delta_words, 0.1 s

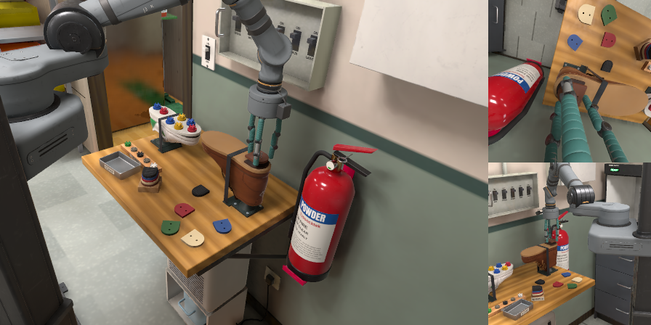R 91 515 854, -1 100 1, -97 -1 -23, 56. Base. Camera 729, 5 54 84, 100 -9 0

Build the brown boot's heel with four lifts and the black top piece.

R down 10 tipaway 0 close 39 B500500500
